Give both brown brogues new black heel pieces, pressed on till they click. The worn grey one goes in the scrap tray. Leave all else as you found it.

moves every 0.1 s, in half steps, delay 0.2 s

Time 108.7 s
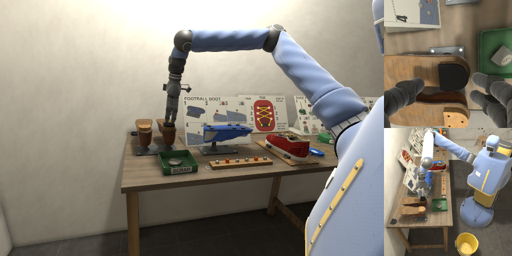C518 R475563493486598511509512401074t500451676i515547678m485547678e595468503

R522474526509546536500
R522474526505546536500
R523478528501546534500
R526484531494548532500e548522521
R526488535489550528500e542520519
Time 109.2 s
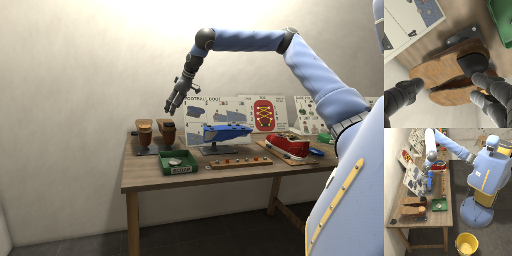C518 R480555501464588530461515409074t500451676i515547678m485547678e613470509

R527490540485550524500e534524519
R528494541481550522500e529524518
R528498541479550518500e525524516
R528496541476550515500e518522514
R526498541475550514500e514520512
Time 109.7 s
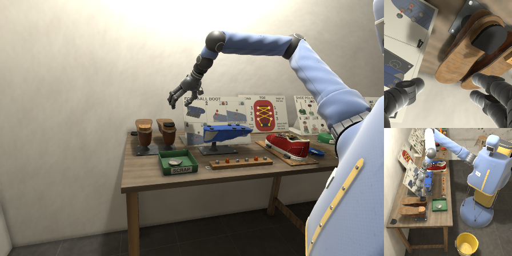C518 R487553513459583538423490438074t500451676i515547678m485547678e624475514

R524496539476550511500e509512508
R525496536476546508500e508492497
R522494533479542506500e507486492
R518494524485532504500e503496498
R511496514490522503500e500506503
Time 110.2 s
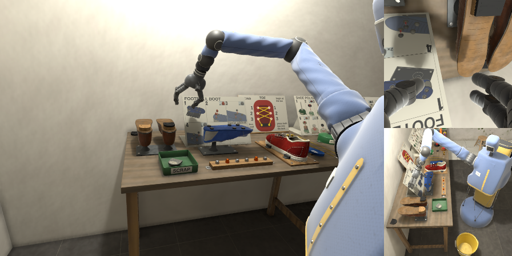C518 R494553525467587535406470484074t500451676i515547678m485547678e628477516

R505496506e501506504
hold
hold
hold
hold
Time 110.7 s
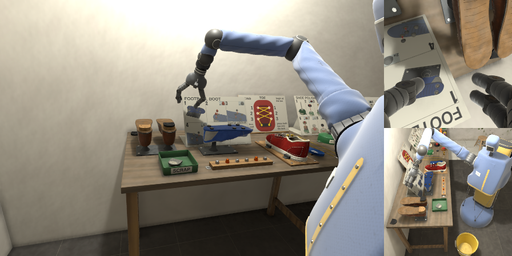C518 R496553529471590533405468504074t500451676i515547678m485547678e628476515

hold
hold
hold
R502496496
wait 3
B502499504
B508495516
B517490532
B524485547
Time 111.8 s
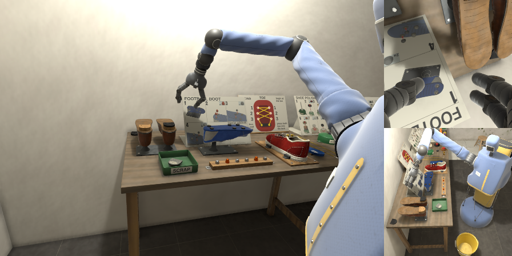C518 R496552529470590533405468503074t500451676i515547678m485547678e627476515

B530482557
B533480564
R502494496 B533481565
B531482561
B527484552
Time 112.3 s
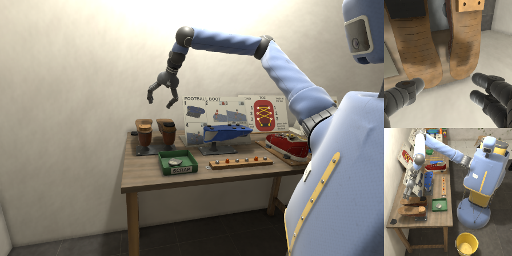C518 R453553516465590527406468486074t500451676i515547678m485547678e586476527

B520488538
B512493522
hold
hold
hold
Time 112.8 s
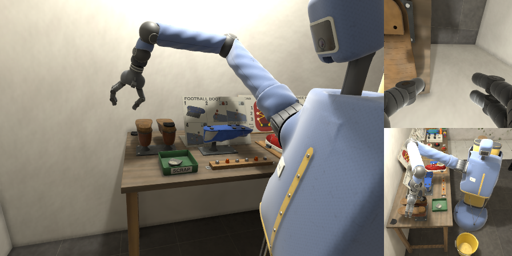C518 R418553497461590521410468470074t500451676i515547678m485547678e547475530

hold
hold
hold
hold
R500498520505502506500
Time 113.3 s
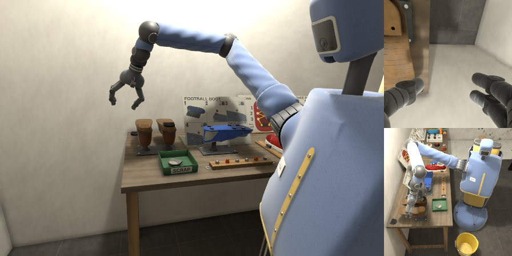C518 R418553497461590521410468470074t500451676i515547678m485547678e546476530

R496504545508506511500
R492510573510510517500e528532531
R487512595513510520500e534538535
R485514609511512514500e525542534
R485520614504514505500e509538526
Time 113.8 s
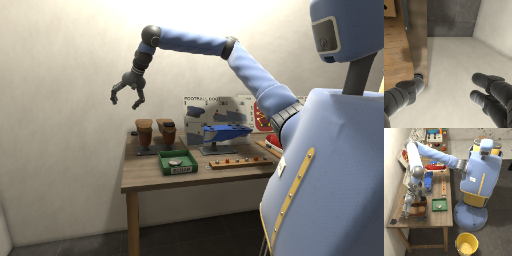C518 R417554504457587525411464471074t500451676i515547678m485547678e550479534

R483524610496514495500e492530513
R483522598492512489500e478522504
R488516574492508489500e473514498
R494508545494506492500e478506497
R498502521496504495500
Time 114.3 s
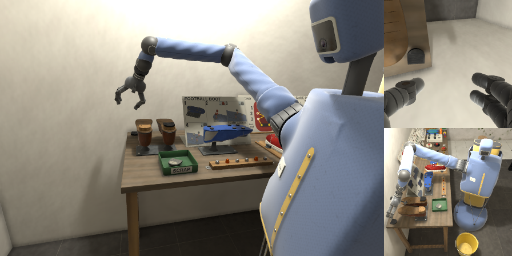C518 R410561537458585532409462482074t500451676i515547678m485547678e550487538

hold
hold
hold
hold
hold
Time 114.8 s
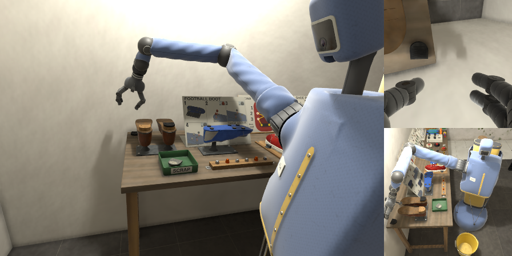C518 R409562543463588530407465486074t500451676i515547678m485547678e548487538

hold
R500496497
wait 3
R517502512492500493500t500501500i500499500m500499500
R532514529485500486500
R534548535479500478500
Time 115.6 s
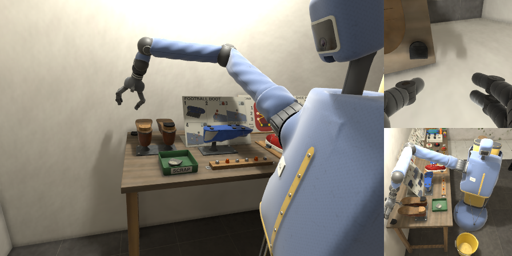C518 R409563543463588529407466486074t500451676i515547678m485547678e547487538

R526584528476500471500e448526491
R512608516476500471500e426532485
R502612506480500473500e417540483
R501602502482500476500e420542480
R502582499486500481500e430540480
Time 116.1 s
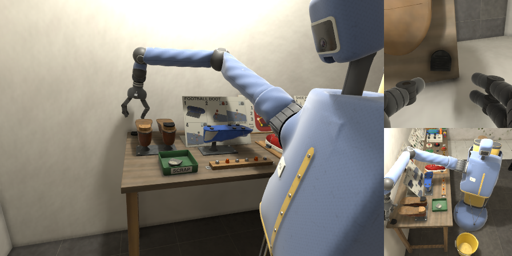C518 R415584551486598510401487491073t500451676i515547678m485547678e539493537

R502556499490500487500e446534485
R502534499494500492500e462526489
R500516497e477516492
hold
hold
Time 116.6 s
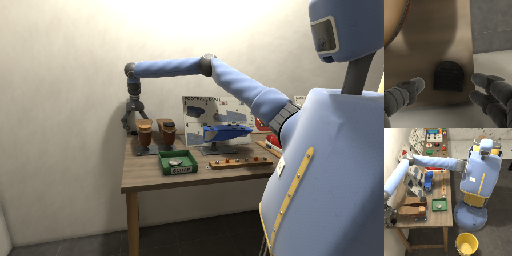C518 R416602551500600500400500492073t500451676i515547678m485547678e524501532

hold
hold
R503500498500502500500
R503504498
R502508499
R502508499
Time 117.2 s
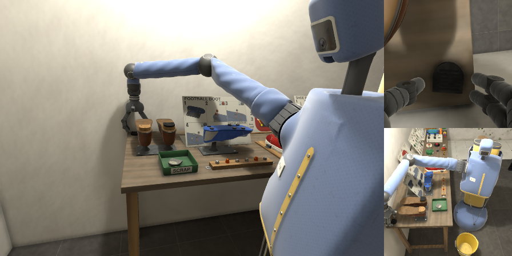C518 R415603551500600500400500492073t500451676i515547678m485547678e523501532

R502508496t500506500i500496500m500496500
R502506496t500502500i500498500m500498500
R503506498t500508500i500494500m500494500
R502508499t500499500i500500501m500500501
R500508497i500501500m500501500
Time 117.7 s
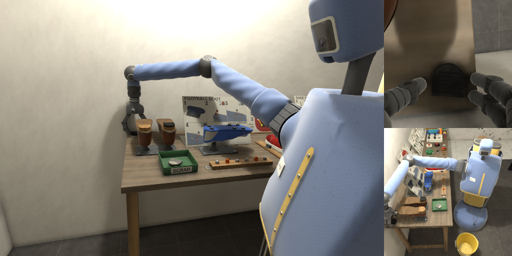C518 R415606551500600500400500492067t500455676i515544678m485545678e523503533

R502506496i500502500m500502500
R503496498
R500494497
Ri500501500
hold
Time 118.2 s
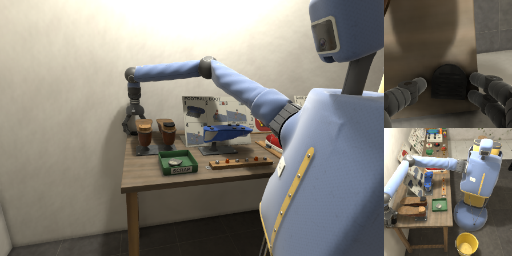C518 R416608551500600500400500492067t500454676i515544678m485544678e524504533

R503496498
hold
Rt500503500i500497500m500497500
R500496497t500505500i500495500m500495500
hold
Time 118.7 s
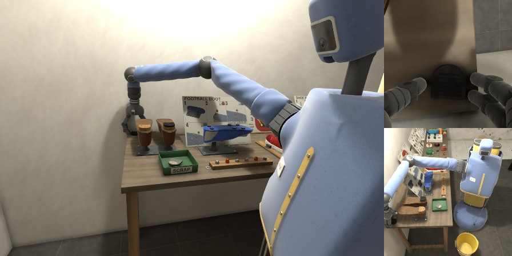C518 R415608551500600500400500492068t500454676i515545678m485544678e523504533

Rt500505500i500495500m500495500
Rt500504500i500495500m500495500
Rt500504500i500495500m500495500
Rt500504500i500495500m500495500
Rt500499500i500495500m500501500
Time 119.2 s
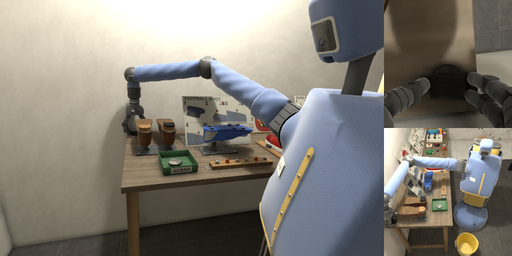C518 R415608551500600500400500492057t500460676i515540678m485539678e523504533

Rt500505499i500496499m500496499
Rt500522494i500484496m500483496
Rt500537486i500473491m500472491
Rt500541483i500468489m500468489
R502492496t500540483i500467489m500466489
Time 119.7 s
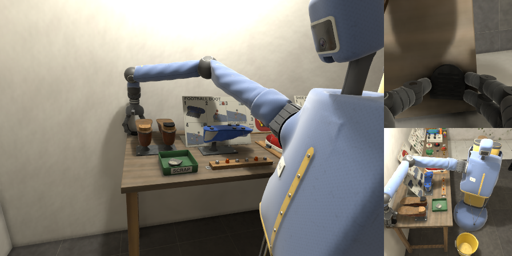C518 R415608551500600500400500492050t500462676i515535678m485536678e523504533

R502476496502500503500
R503454498506500508500
R503426498510500513500
R505404496512498516500e547464510
R504388495515498516500
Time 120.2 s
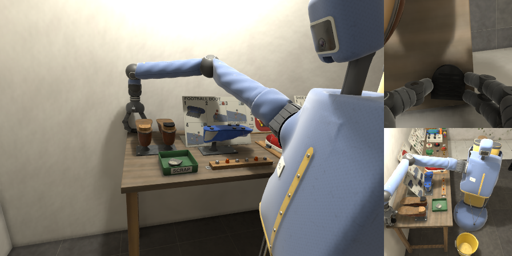C518 R415601551496600503400496492046t500465675i515534678m485534678e526502534

R505380494516500518500
R507380490516498521500e561468512
R510382483518498524500e566468511
R517390462519496526500e572480516
R527402440520494527500e578492521
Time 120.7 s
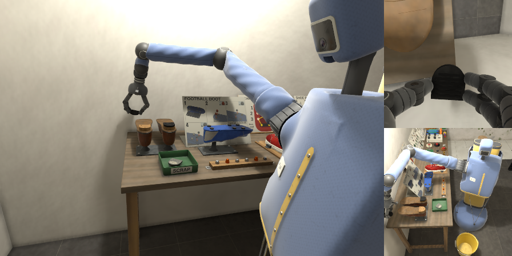C518 R416571550477596516403479489046t500465675i515534678m485534678e543491538

R537422420519494526500e577502522
R542444403517494522500e564506519
R544464392512492516500e545504514
R545478391505492506500e526498505
R544490389496492495500e508486494
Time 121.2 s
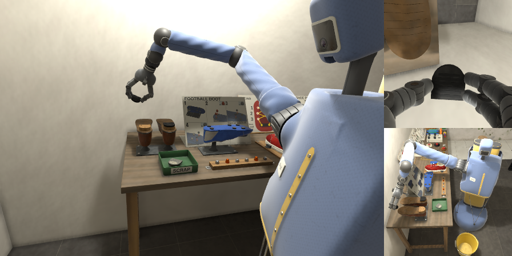C518 R425549530453583530412458479046t500465675i515534678m485534678e563488543

R544496389489492486500e492474483
R544498389482492473500e472462473
R541502392477490462500e464438455
R533530408474492455500e450444453
R524562432474494455500e438468461
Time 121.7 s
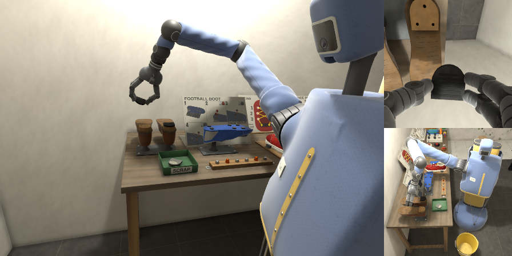C518 R439548501461590521409466474046t500465675i515534678m485534678e564481540

R511580464477496462500e446482471
R503574488484498475500e456500485
R503556498491500484500
R502536499494500489500
R500516497
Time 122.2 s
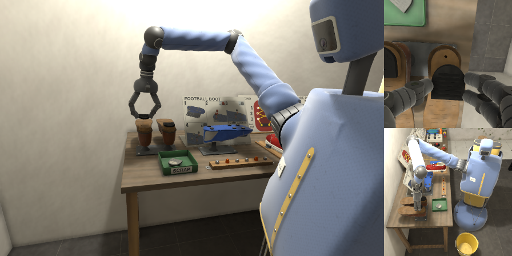C518 R444565489491600504404493474046t500465675i515534678m485534678e552471529

hold
hold
hold
R500498497
hold
R502498499
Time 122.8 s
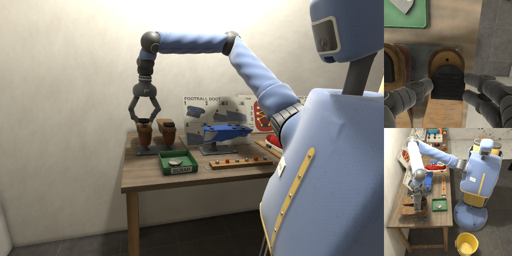C518 R444569489495600502404496474046t500465675i515534678m485534678e549473529

R503498498
R503498498
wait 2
R506498488496500495500
R510500477494500489500
R509504478
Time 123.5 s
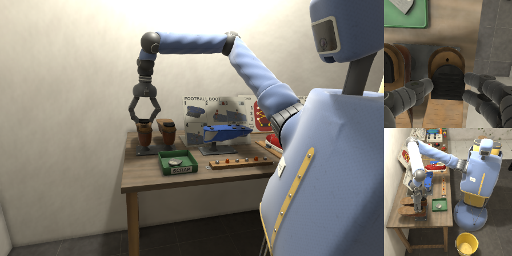C518 R444569489495600502404496474046t500465675i515534678m485534678e549473529

R505506486
R505506494
R503506498
R500508497
R500508497
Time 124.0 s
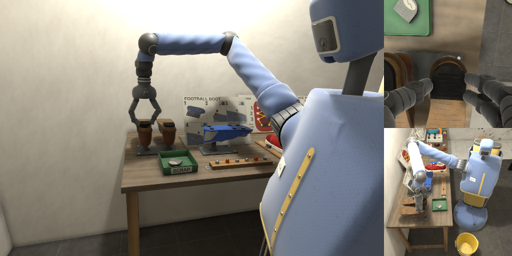C518 R446571485500600500403500474047t500465675i515534678m485535678e546473528

R500508497
R502508499
R503512498e497504502
R502518499
R502522499
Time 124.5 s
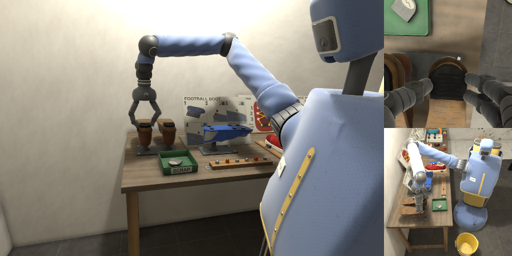C518 R445573485499600500403499474048t500465675i515535678m485535678e546475529

R502526499
hold
hold
hold
R502514499
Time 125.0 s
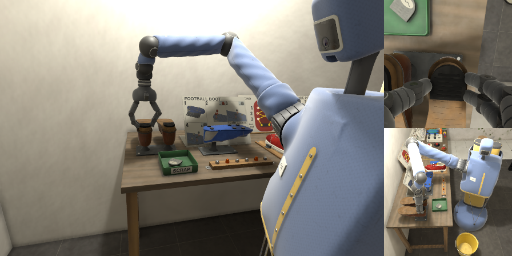C518 R445574485499600500403499474048t500464675i515534677m485535677e545474529

R503506498
R503498498
R503492498
R503490498
hold
hold
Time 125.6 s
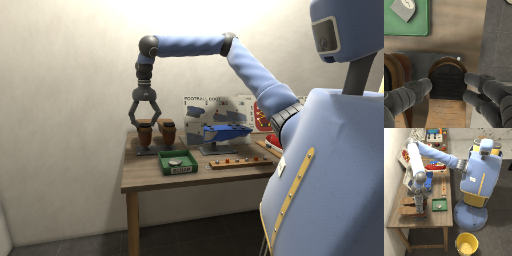C518 R445574485499600499403499474048t500464675i515534678m485535678e546475529

R503494498t500522494i500483496m500483496
R502496499t500499500i500499500m500499500
Rt500498500i500501500m500501500
R503498498t500498500i500502500m500502500
Rt500497500i500503500m500503500
Rt500495500i500506500m500505500
Ri500506500m500506500
